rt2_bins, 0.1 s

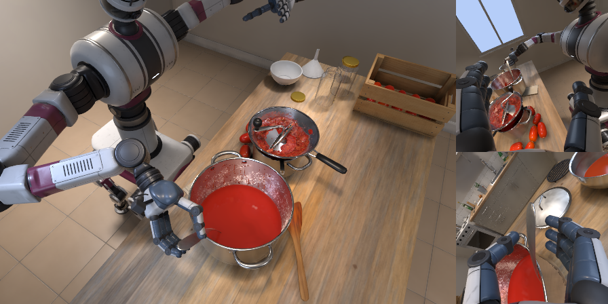R 676 -409 250, 87 -29 -39, -48 -66 -58, 40, tips 0 -29 144, 23 29 146, 0 29 146, -23 29 146. L 475 311 409, -15 -99 -7, -90 16 -41, 126, tips 0 76 145, 23 -74 147, 0 -74 147, -23 -74 147. Camera 874 -588 869, -32 55 -77, 86 52 1

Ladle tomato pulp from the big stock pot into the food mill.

0 128 129 128 127 118 135 209 128 128 128 128 126 128 128 126 128 128 126 128 128 128 128 128 128 128 0 128 128 128 128 128 128 128 128 128 128 128 128
